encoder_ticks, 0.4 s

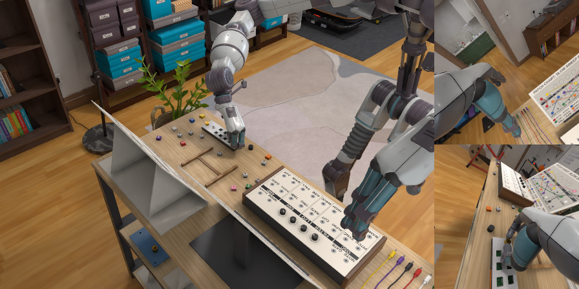R joints 64 57 -72 102 91 -49 -45, 599 -197 23, 1 0 -100, 22 98 0, 5, tips 24 40 133, 27 76 136, 9 54 92. L joints 99 64 -60 88 73 -80 20, 771 487 483, 0 0 -100, -100 0 0, 119, tips 22 14 152, 30 -130 154, 6 -130 154. Torso joints 534. Base. Camera 1186 669 936, -38 -65 -66, -86 52 -1
2778,2691,1233,3210,3079,1487,1540,5,24,40,133,27,76,136,9,54,92,3172,2776,1371,3048,2876,1132,2280,119,22,14,152,30,-130,154,6,-130,154,534,0,0,2048

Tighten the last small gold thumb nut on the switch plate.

2844,2578,1214,3058,3237,1163,1027,5,24,39,133,27,76,136,9,55,93,3172,2776,1371,3047,2877,1133,2279,119,22,14,152,30,-130,154,6,-130,154,534,0,0,2048
